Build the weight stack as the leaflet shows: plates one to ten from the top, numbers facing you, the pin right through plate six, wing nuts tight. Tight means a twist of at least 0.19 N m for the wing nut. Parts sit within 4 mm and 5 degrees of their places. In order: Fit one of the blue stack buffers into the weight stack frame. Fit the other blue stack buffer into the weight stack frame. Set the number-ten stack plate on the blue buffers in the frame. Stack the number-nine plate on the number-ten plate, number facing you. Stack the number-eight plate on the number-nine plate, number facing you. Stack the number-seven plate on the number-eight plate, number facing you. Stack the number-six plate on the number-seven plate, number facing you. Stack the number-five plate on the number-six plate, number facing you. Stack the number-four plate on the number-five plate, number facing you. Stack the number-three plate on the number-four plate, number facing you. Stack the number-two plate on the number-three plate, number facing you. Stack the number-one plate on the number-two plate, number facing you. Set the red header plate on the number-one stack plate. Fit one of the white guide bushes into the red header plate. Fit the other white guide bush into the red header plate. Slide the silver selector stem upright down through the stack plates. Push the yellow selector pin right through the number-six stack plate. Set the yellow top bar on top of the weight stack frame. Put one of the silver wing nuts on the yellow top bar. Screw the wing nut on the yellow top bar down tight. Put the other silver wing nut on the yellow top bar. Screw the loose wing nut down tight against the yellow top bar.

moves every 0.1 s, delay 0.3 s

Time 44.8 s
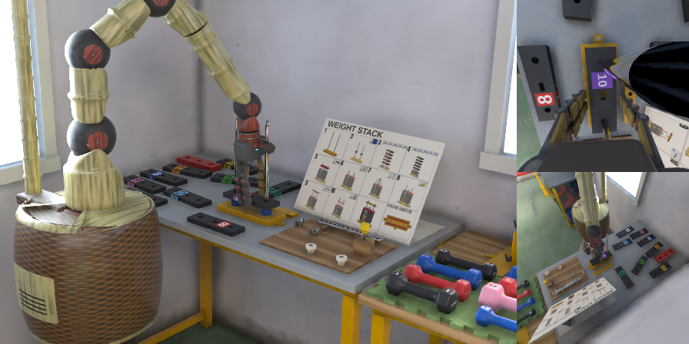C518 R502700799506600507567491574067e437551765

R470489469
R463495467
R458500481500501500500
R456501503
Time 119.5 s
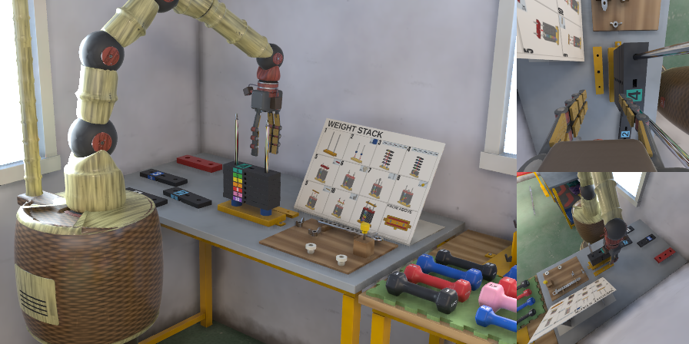C518 R509670823493599492433489426067e438549775

R450516544503500498500
R448516541504500498500
R447517538504499498500
R446518537504499499500
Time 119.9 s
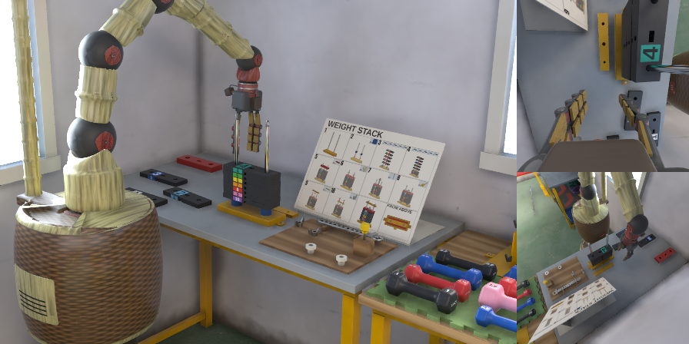C518 R493675842495600493433491426067e434550783

R445519536503500499500
R446518536503500499500
R445518535
R445518534
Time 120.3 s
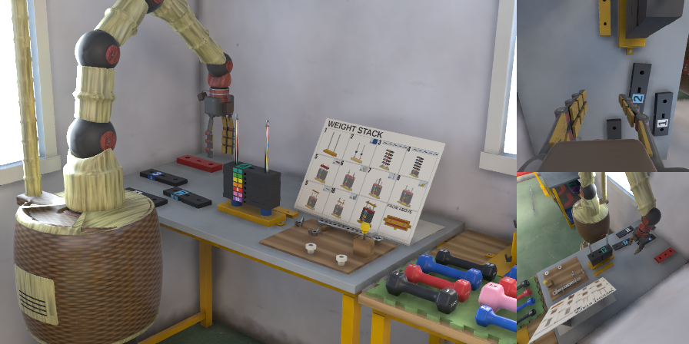C518 R471683859498600496434496425067e426551790

R445518534502500500500
R445518534
R446517533
R451516531502500501500
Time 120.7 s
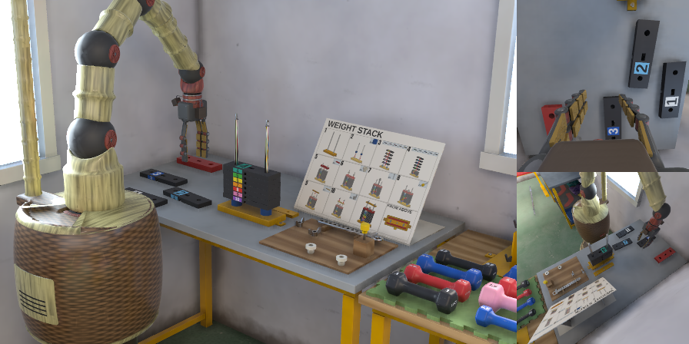C518 R450691874500600497434498425067e419555799

R459516525
R474518515
R488519506
R498512500
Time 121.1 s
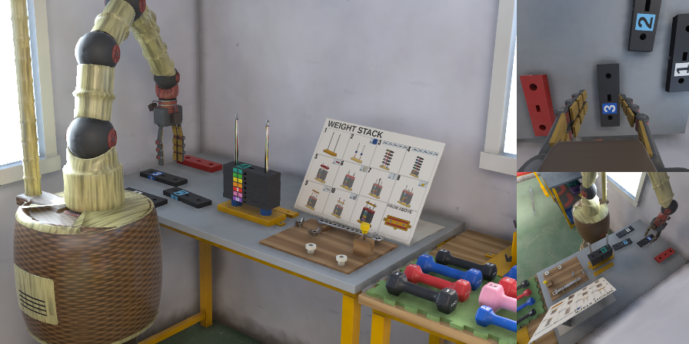C518 R429698887501600498434499425067e411560809

hold
R501498498501500500500
R500498499
R499499499
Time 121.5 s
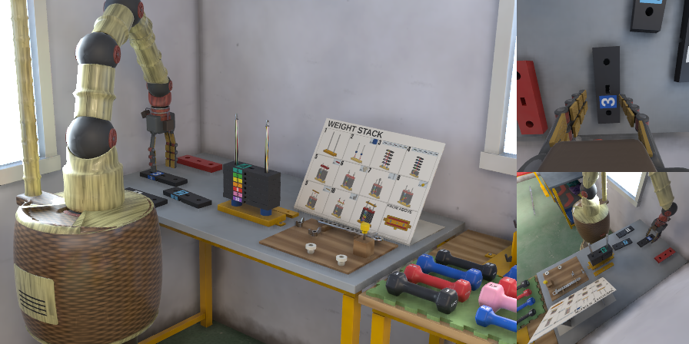C518 R424705890500600499434499425067e408565815

R498502495
R497505490
R497509490501499500500
R498511494
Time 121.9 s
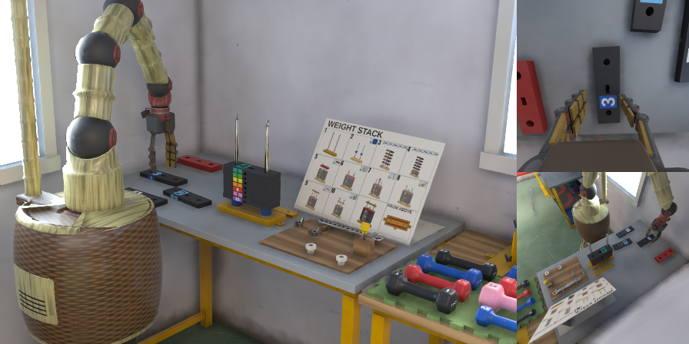C518 R424705890500600499434500425067e408564814

R499513497
R500511498
R500506499
hold
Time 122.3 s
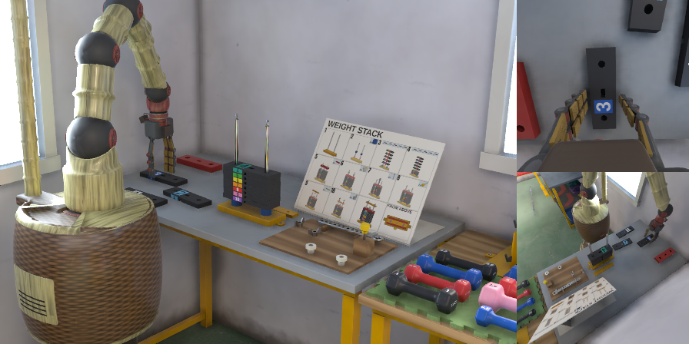C518 R423709887500600500434500425067e408565814

hold
hold
hold
hold
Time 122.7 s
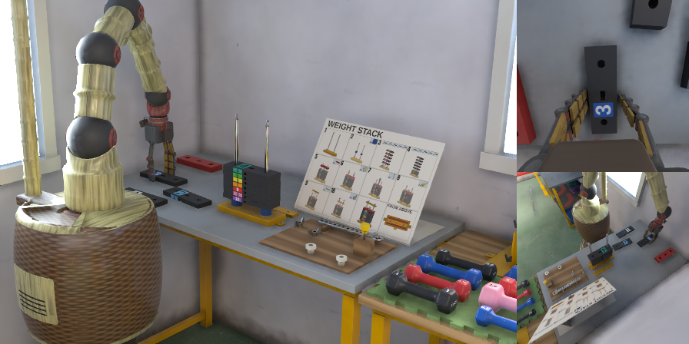C518 R423712887500600500434500425067e408567816

R501498498
hold
hold
R501498499
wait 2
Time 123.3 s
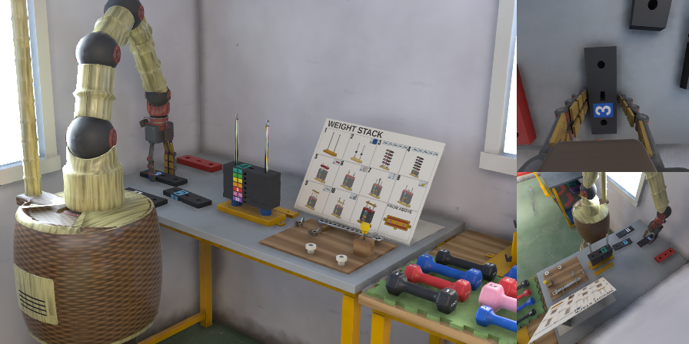C518 R423712887500600500434500425067e408567816

R500498499500500500460
R500498499500500500460
R500498499500500500460
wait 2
R500498499500500500460
R500498499500500500460
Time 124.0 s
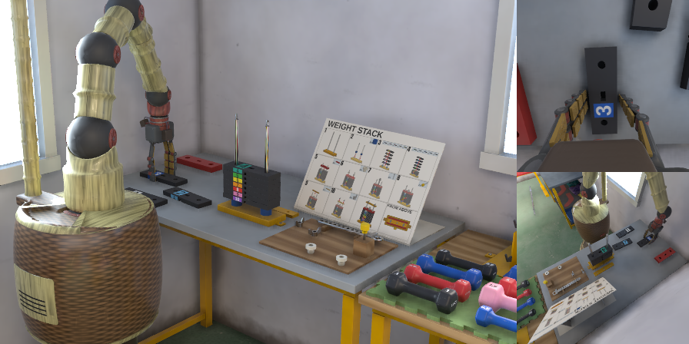C518 R423712887500600500434500425067e409567816

R500498499500500500490
R500498499500500500490
R500498499500500500490
R500492499
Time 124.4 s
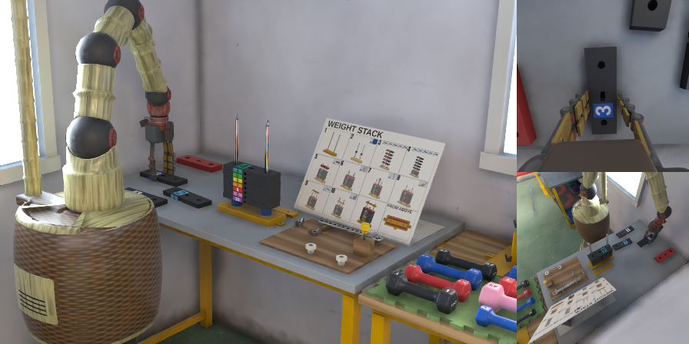C518 R423712887500600500434500425055e409567816

R500482499
R506469494
R515458487
R525451475
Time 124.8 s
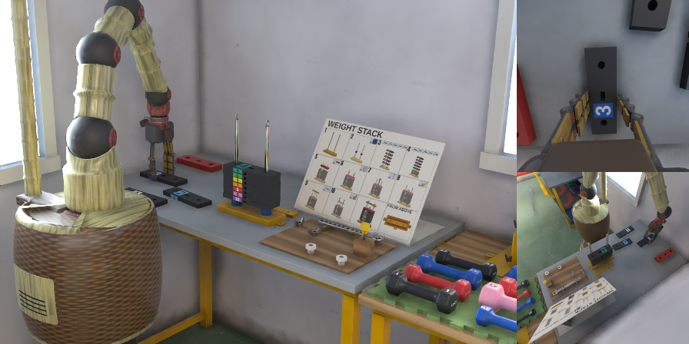C518 R423712887500600500434500425055e409567816

R533449469
R538449465
R540451464
R540451464
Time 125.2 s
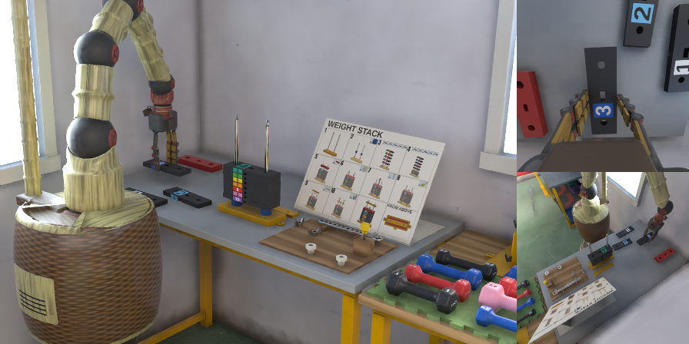C518 R428699882500600500434500425055e410558806

R539450464500501499500
R539450464
R540450465
R542449468
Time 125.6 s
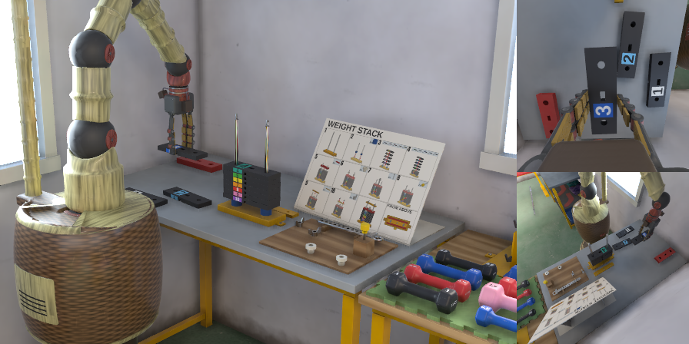C518 R444681868499600501434500425055e412548789

R543448470
R544448472
R544447474
R544448474499501499500
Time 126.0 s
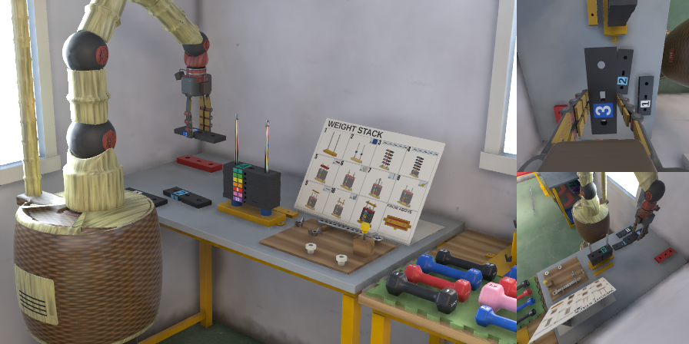C518 R459663854499600501434501425055e412541775

R544449471
R541455463
R537461454
R531470444
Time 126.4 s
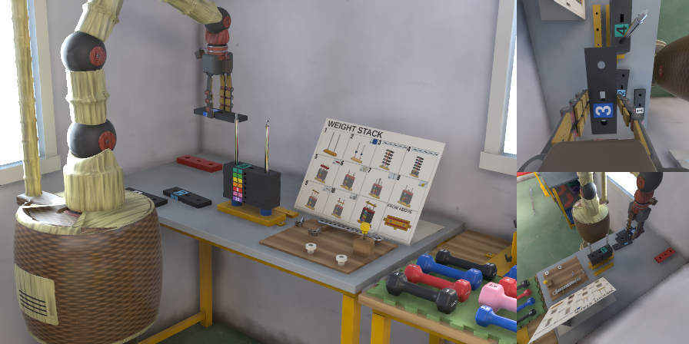C518 R476643843499600501434500425055e413538767

R526479438
R520488439
R516495447
R511504462
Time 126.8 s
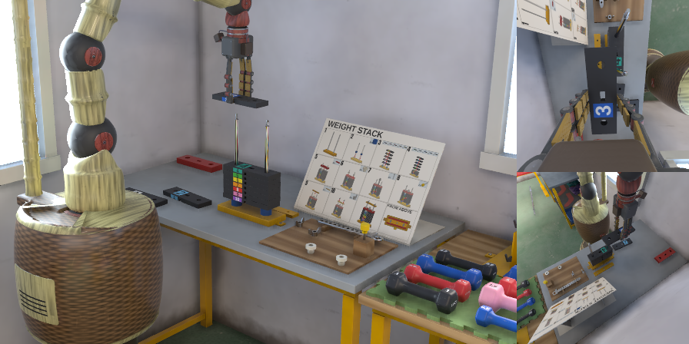C518 R491629826499600501433500426055e412535760

R506512480
R501513493
R500505499
hold
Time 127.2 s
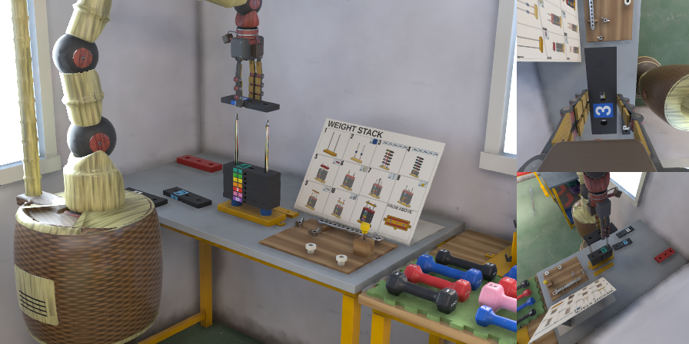C518 R497628805500600502433501426055e409534754

hold
hold
hold
hold
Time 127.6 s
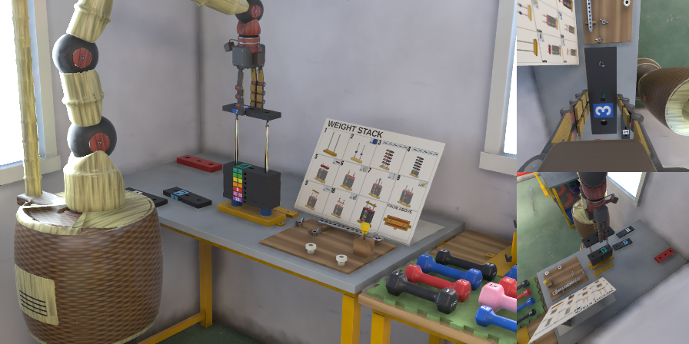C518 R498633803500600501433500426055e410535754

R498496500
hold
hold
hold
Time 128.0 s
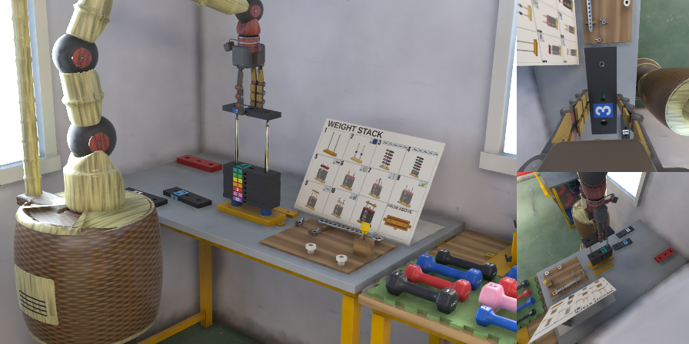C518 R498633803500600501433500426055e410535754

R500500499500500499500
R501505499
R501509498499500499500
R500510499
R499513499
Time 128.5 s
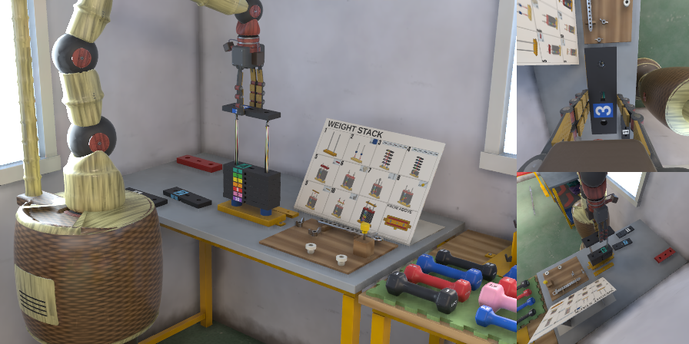C518 R498634803500600501433501426055e410535754

R499517500
R499528499
R499540500
R499549499
